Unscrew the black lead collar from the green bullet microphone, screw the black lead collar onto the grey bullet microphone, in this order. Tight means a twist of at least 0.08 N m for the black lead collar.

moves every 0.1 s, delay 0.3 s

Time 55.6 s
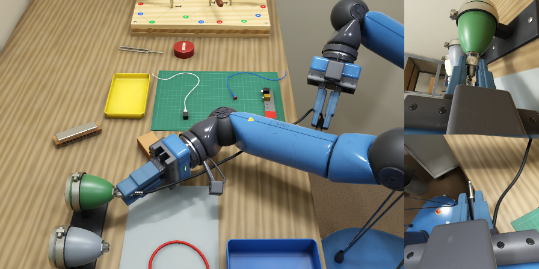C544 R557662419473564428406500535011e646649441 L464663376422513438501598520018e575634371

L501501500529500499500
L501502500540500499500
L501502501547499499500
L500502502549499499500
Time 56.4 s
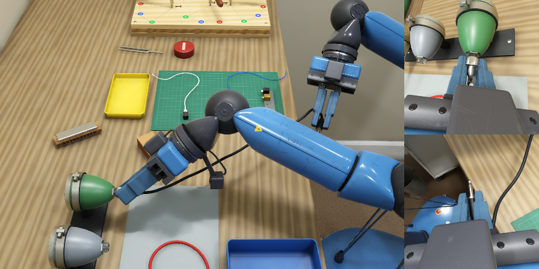C544 R557662419473564428406500535011e646649441 L464664377423561479503536593018e582642359

L501500504549499498500
L501499504547499498500
L501499504544499498500
L501498504541499498500
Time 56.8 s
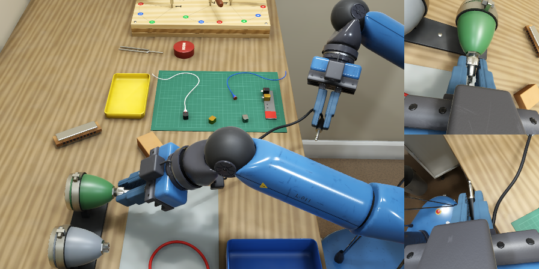C544 R557662418473564428406499535011e646649441 L464664378424559527503461592018e586645348

L501498504538499498500
L501498503534500498500
L501498503530500498500
L500498502522500498510
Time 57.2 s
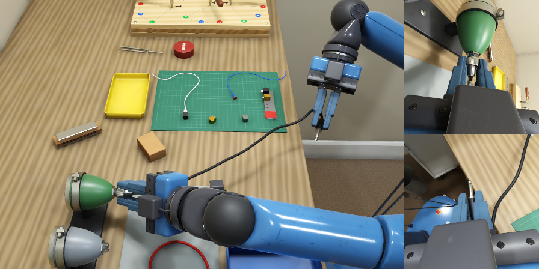C544 R557662418473564429406500535011e646649441 L464664379424532557502414550018e588647343

L500499502510500499509
hold
hold
hold
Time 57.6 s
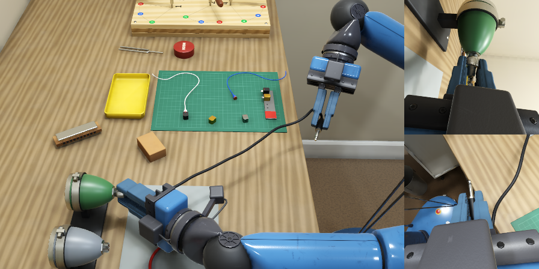C544 R557662419473564428406500535011e646649441 L464663379424512564501402519018e588647341

hold
L501501501493501500500
L501501500482500500500
L500501500473500501500
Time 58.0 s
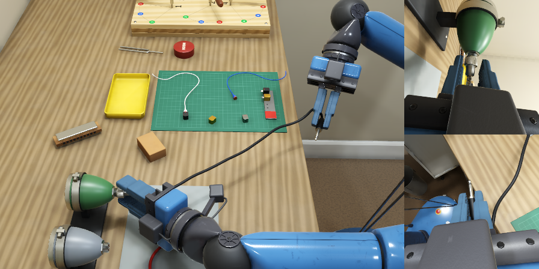C544 R557662419473564428406500535011e646649441 L464663380424512564501402520027e588647341

L500502500467500501500
L500502499463500501500
L500502498460500501500
L500502496457499501500
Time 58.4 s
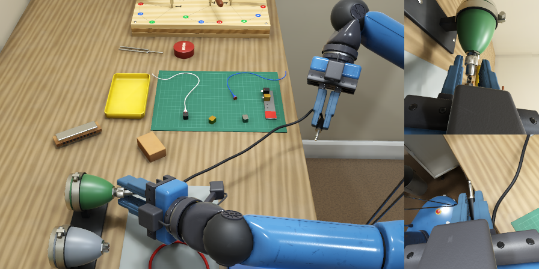C544 R557662419473564428406500535011e646649441 L464664380424535556501416555027e588647343

L500501496453499501500
L500501496451500501500
L499500496450500501500
L500500496449499501500
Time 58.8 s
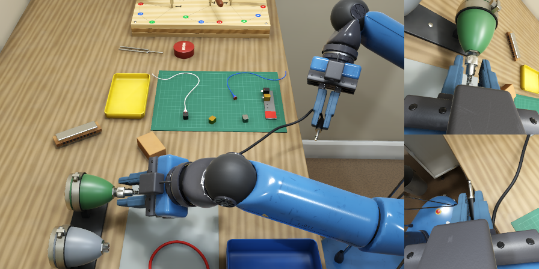C544 R557662419473564428406500535011e646649441 L464665378424561523502467594027e585645349

L500499496449500502500
L500499497449500501500
L501498497449499501500
L501497498450500501500
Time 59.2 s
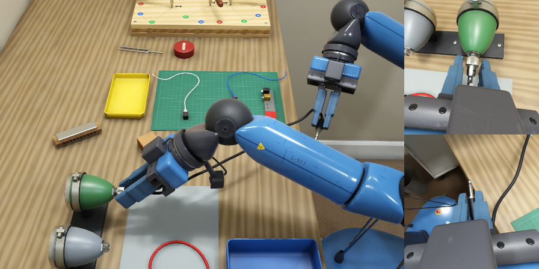C544 R557662419473564428406500535011e646649441 L464664376423558475502542591027e582642359

L500498499455500501500
L500498500465500501481
L500498500478501501500
hold
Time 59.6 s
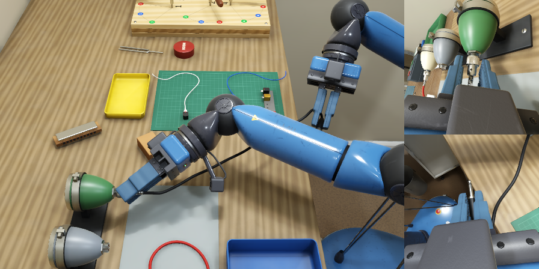C544 R557662419473564428406500535011e646649441 L464664375423525442501592539027e577636369

hold
L501499500500499500500
hold
L501499500500500500500
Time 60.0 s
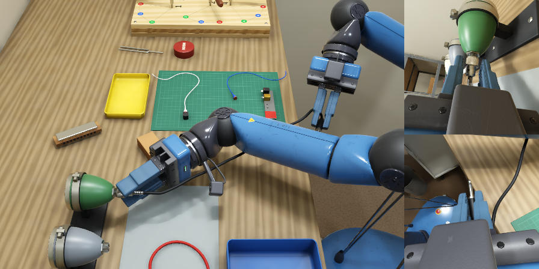C544 R557662419473564428406500535011e646649441 L464663376422513439500598520018e575634371

L501500500507500500500
L501501500519500500500
L501502500532500499500
L501502500542500499500
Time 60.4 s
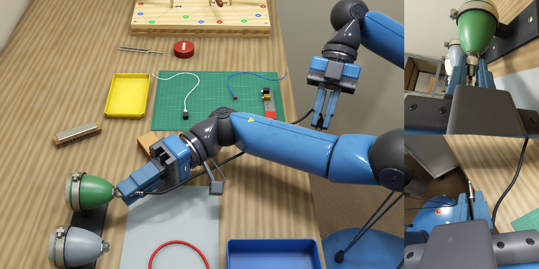C544 R557662419473564428406500535011e646649441 L464663376422516439501597524018e575634371

L501503501548500499500
L501502502549499499500
L501502502549499499500
L501502503550499499500
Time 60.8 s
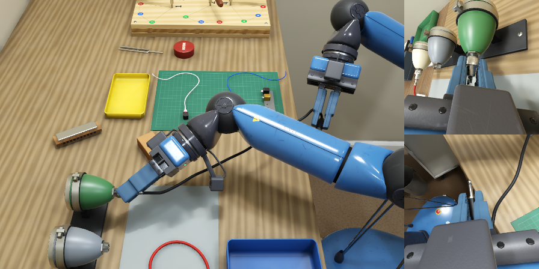C544 R557662419473564428406500535011e646649441 L464664376423549460502565576018e580640363

L501501503550499498500
L501500503549499498500
L501500503548499498500
L501499504547499498500
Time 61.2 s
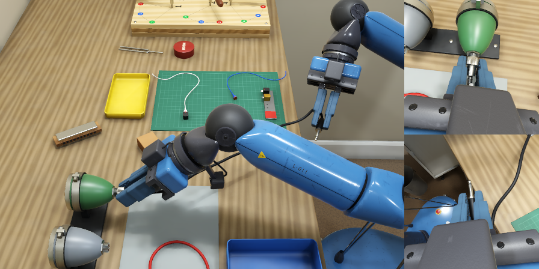C544 R557662419473564428406500535011e646649441 L464665378424564506503494600018e584644352

L501499503544499498500
L501498503540499498500
L501498503537499498500
L501498502534500498500
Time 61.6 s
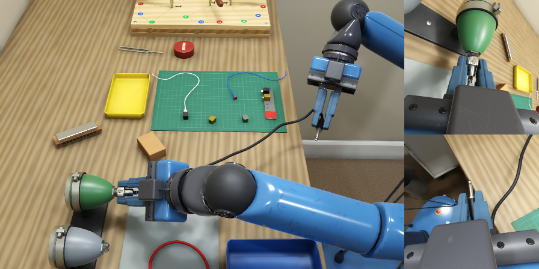C544 R557662418473564429406500535011e646649441 L464664379424545547503430571018e588646344

L501498502530500498510
L501498501519500498509
L501499501507500499500
hold
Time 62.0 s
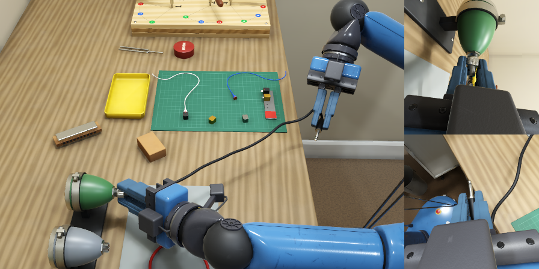C544 R557662419473564429406500535011e646649441 L464663379424516564501403526018e588647341

L500499501500500499500
hold
L500501500
L500502500491500500500
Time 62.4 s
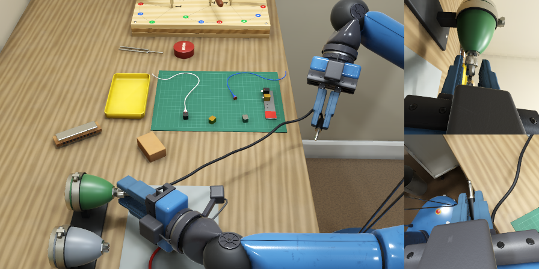C544 R557662419473564428406499535011e646649441 L464663379425512564501402520027e588647341

L500502500480500501500
L501501500471500501500
L501502500466500501500
L500502498463500501500
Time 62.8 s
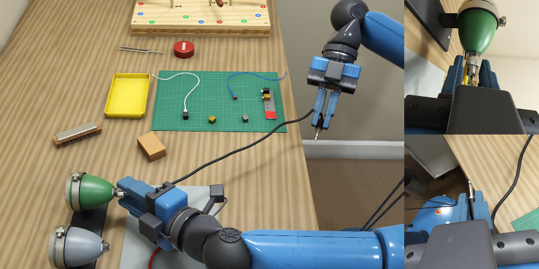C544 R557662419473564428406500535011e646649441 L464663379425522562501406534027e588647342

L500502497459500501500
L499502497456499501500
L499501497453499501500
L500500496450500501500
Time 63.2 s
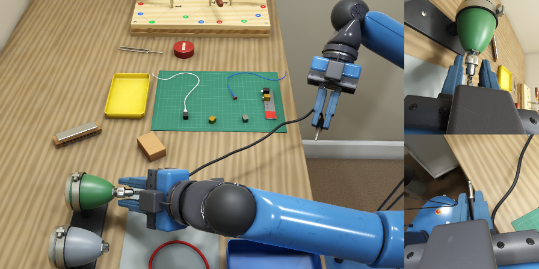C544 R557662419473564428406500535011e646649441 L464664379424551541502439579027e587646345

L500500496449500501500
L500500496450499501500
L500499497450500502500
L500498497449500501500
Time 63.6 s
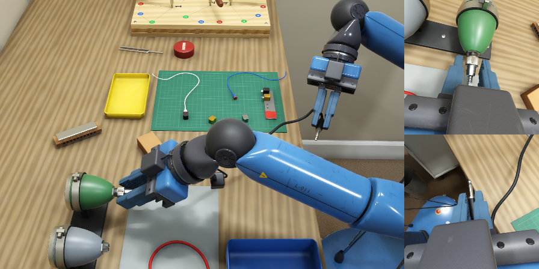C544 R557662419473564428406500535011e646649441 L464665377423564496502509600027e583643355

L500498497449500501500
L500497499450500501500
L501498500457500501500
L501497500467500501500
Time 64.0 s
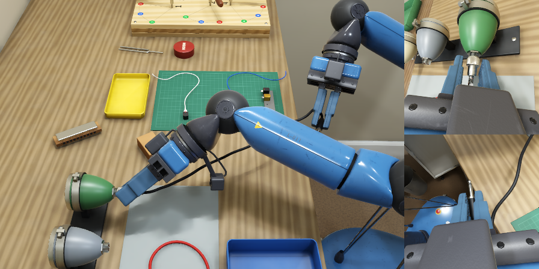C544 R557662419473564428406500535011e646649441 L464664376423542453501576566027e579639365

L500498500481500501500
hold
L501500499499500500500
L501500499
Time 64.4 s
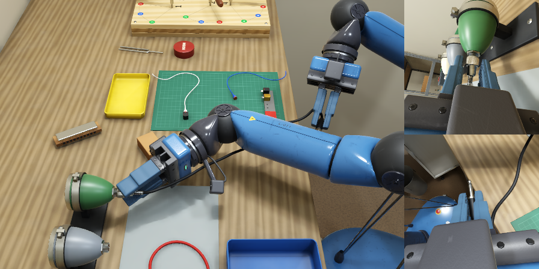C544 R557662419473564428406500535011e646649441 L464663376422513438500598521027e575634371

hold
L500500500500500500481
hold
hold
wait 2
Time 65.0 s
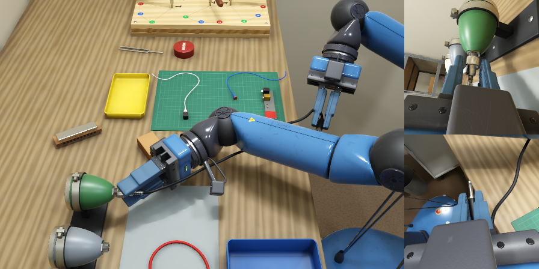C544 R557662419473564428406500535011e646649441 L464663376422513438500598520027e575634371

L500499500
L500499500501500500500
L500500500511500500500
L500501500523500500500
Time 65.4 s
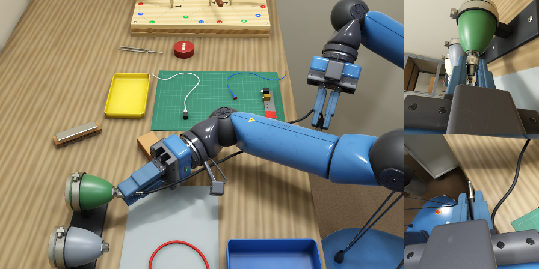C544 R557662419473564428406500535011e646649441 L464663376422513438501598520018e575634371

L500502500535500499500
L500503501544500499500
L500503501548499499500
L500502502550499499500
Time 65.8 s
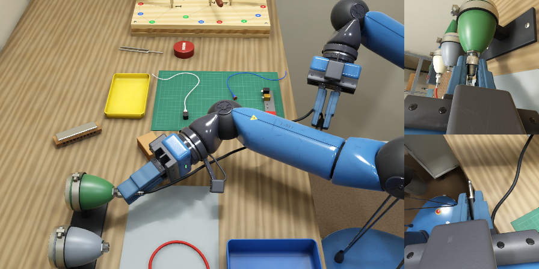C544 R557662419473564428406500535011e646649441 L464664376423533446501586551018e578638367

L500502502550499499500
L500502503549499499500
L500501503549499499500
L500500503549499498500
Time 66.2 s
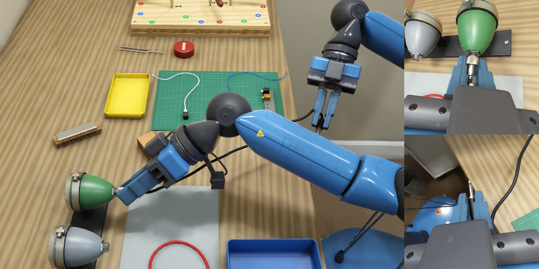C544 R557662419473564428406500535011e646649441 L464665377423562485503526596018e582643357

L500500503548499498500
L500499504546499498500
L500499503542499498500
L500498503539499498500
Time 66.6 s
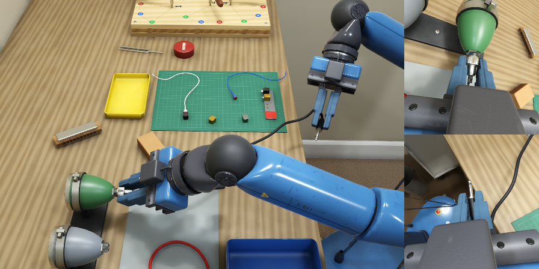C544 R557662419473564428406499535011e646649441 L464664378424556533503453588018e586646347

L500498502537499498500
L500498502532499498500
L500498502527500498510
L500499501516500498509
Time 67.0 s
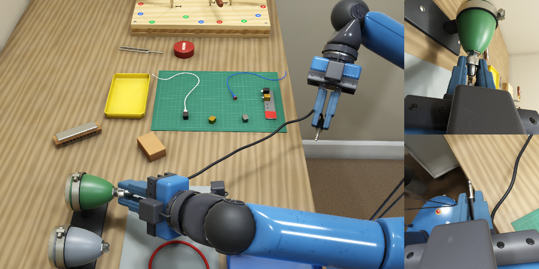C544 R557662419473564429406500535011e646649441 L464664379424527559502410544018e589647342

L500499501
hold
L500501501498500500500
L500501500488500500500
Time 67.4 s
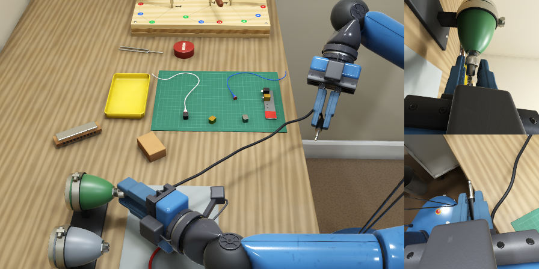C544 R557662419473564428406500535011e646649441 L464663379425512565501402519028e588647341

L500501499477500500500
L501502500469500501500
L501503500464500501500
L500502498461500501500
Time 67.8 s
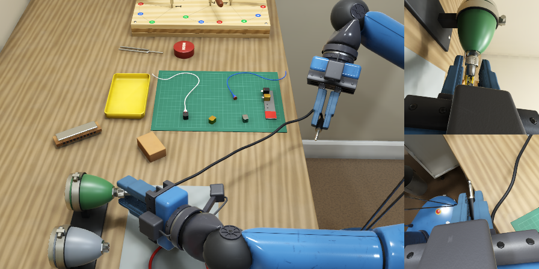C544 R557662419473564428406500535011e646649441 L464663379425524561501407537027e588647342

L499502497458500501500
L499502496455499501500
L499501496452499501500
L500500496450500501500
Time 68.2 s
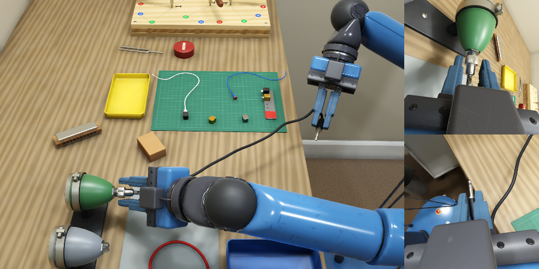C544 R557662419473564428406500535011e646649441 L464665379424553538502443582027e587646346

L500500496450500502500
L500499496450499502500
L500499497449499501500
L500498497449500501500
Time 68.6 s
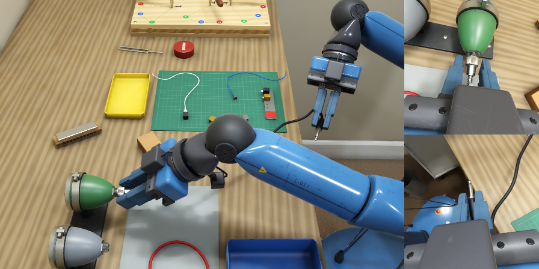C544 R557662419473564428406500535011e646649441 L464665377423564493502514599027e583643355

L501498498449500501500
L501498498451500501500
L500497499460500501500
L500497500471500501481
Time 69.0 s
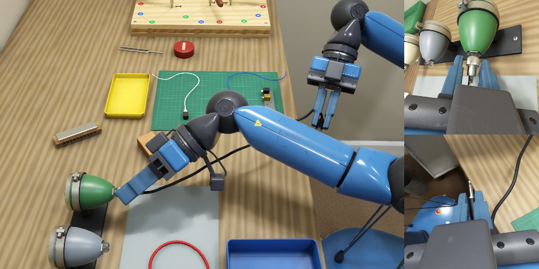C544 R557662419473564428406500535011e646649441 L464664376423539450501579561027e579639366

L500498501485500501500
L501500500496500500500
L501500499
hold
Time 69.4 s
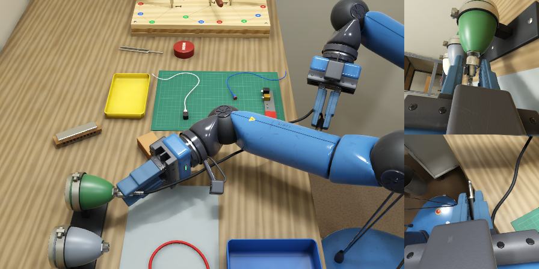C544 R557662419473564428406500535011e646649441 L464663376422513438500598520027e575634371

hold
L500500499503500500500
L500500499513500500500
L500501499525500499500
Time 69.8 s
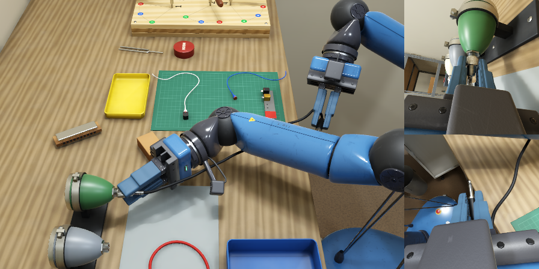C544 R557662419473564428406500535011e646649441 L464663376422513438501598520018e575634371

L500503499537500499500
L500503500546499499500
L500503501549499499500
L500503502550499499500
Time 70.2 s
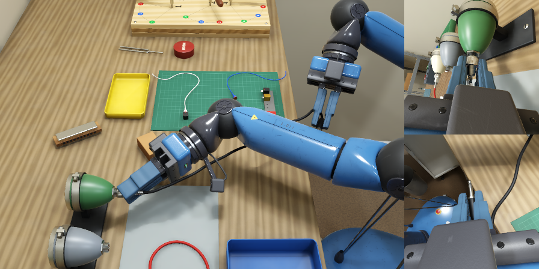C544 R557662419473564428406500535011e646649441 L464664376422535448502584554018e579638367

L500503502550499499500
L500502502550499499500
L500502503550499498500
L500501503549499498500
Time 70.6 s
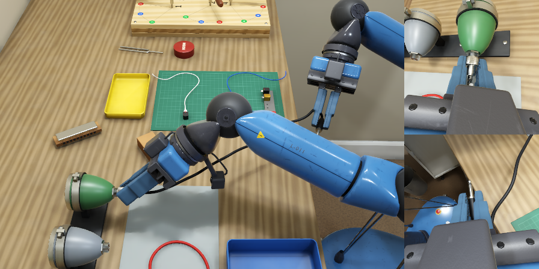C544 R557662419473564428406499535011e646649441 L464664377423562487503523597018e583643357

L500500503547499498500
L500500504546499497500
L500499504542499497500
L500499503539499498500
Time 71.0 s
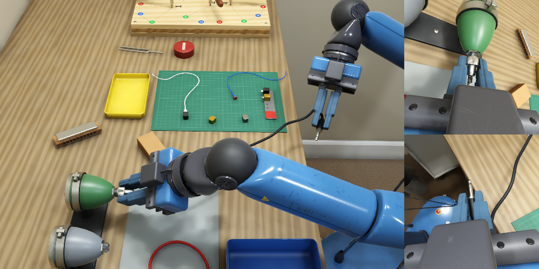C544 R557662419473564428406499535011e646649441 L464664378424555534503450587018e587646347

L500499503536499498500
L500498502532499498500
L500498502525500498510
L500499502513500498509
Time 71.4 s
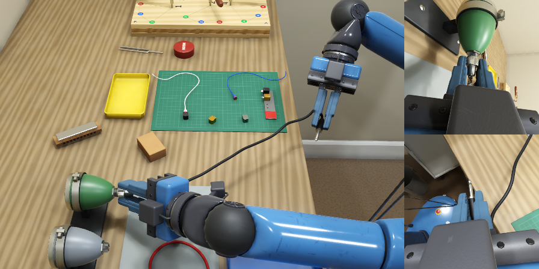C544 R557662418473564429406499535011e646649441 L464663379424526560502409542018e589647342

L500500502504500499500
hold
hold
hold
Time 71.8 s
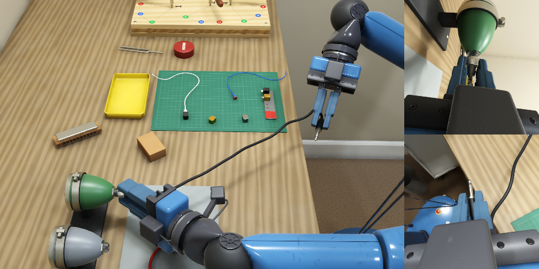C544 R557662419473564428406500535011e646649441 L464663379425512564501402520023e588647341

L500500500496500500500
L500500500486500500500
L501501500475500500500
L501502500468500501500
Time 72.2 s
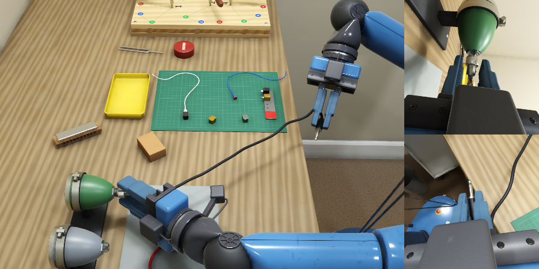C544 R557662419473564428406500535011e646649441 L464663379425514564501402522027e588647341

L500502499465500501500
L500502498461500501500
L499502496457500501500
L499501496454499501500
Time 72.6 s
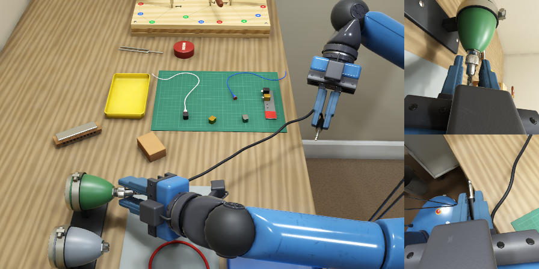C544 R557662419473564428406500535011e646649441 L464664379425540552502422563027e588647344

L500501496452499502500
L500501496450500502500
L500500496449500501500
L500499497449499501500
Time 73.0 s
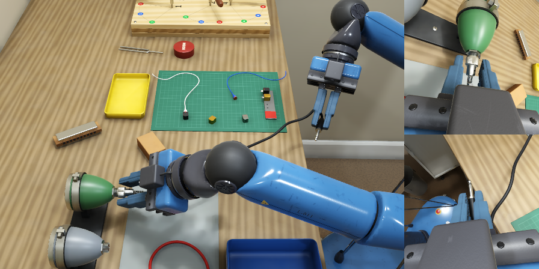C544 R557662419473564428406500535011e646649441 L464665378424563515502480598027e585645351

L500499497450499501500
L500498497449500501500
L500497498449500501500
L501497499453500501500
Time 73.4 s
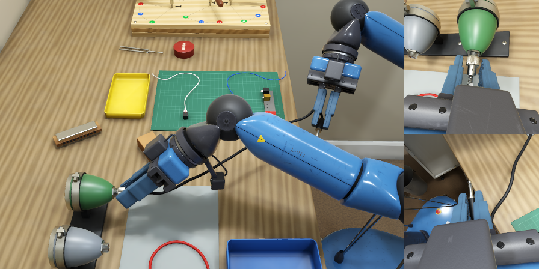C544 R557662419473564428406500535011e646649441 L464664376423554467501554584027e581641361

L501497500462500501500
L500498500474500501500
L500499500488500501500
L501500499497500500500
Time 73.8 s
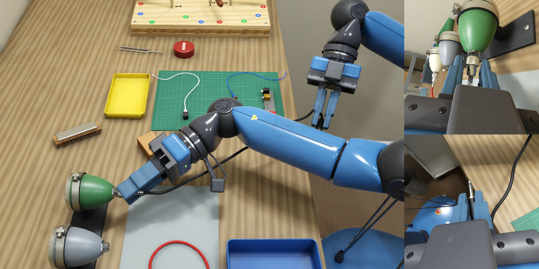C544 R557662419473564428406500535011e646649441 L464663376423520440501595531027e577636370

hold
hold
hold
L500499500500500500481
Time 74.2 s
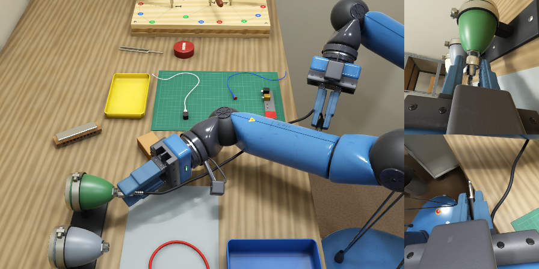C544 R557662419473564428406500535011e646649441 L464663376422513438500598520027e575634371

hold
L500500500
hold
hold
hold
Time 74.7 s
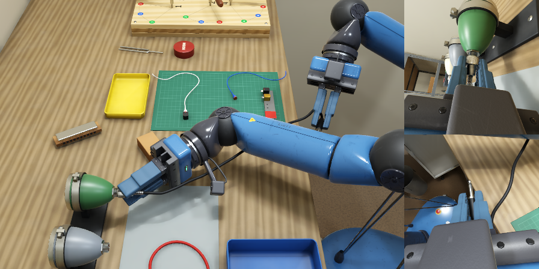C544 R557662419473564428406500535011e646649441 L464663376422513438500598520018e575634371

L500500500504500500500
L500500500515500500500
L500501500528500499500
L500502500540500499500
L500503501547499499500
